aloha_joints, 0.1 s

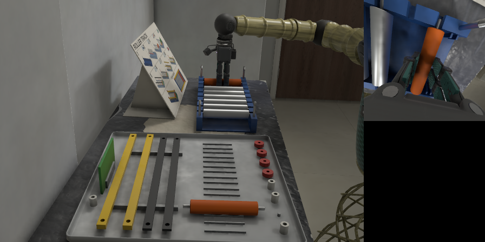R joints 150 96 37 117 -92 -98 27, 529 -588 813, 0 0 -100, -7 -100 0, 32. Torso joints 480. Base. Camera 720 989 1335, -1 -91 -41, -100 1 1
[2.610, 1.681, 0.637, 2.038, -1.607, -1.706, 0.471, 0.29, 0.480, 0.000, 0.000, 0.000]

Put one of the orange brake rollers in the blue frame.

[2.610, 1.681, 0.637, 2.037, -1.607, -1.705, 0.470, 0.41, 0.480, 0.000, 0.000, 0.000]
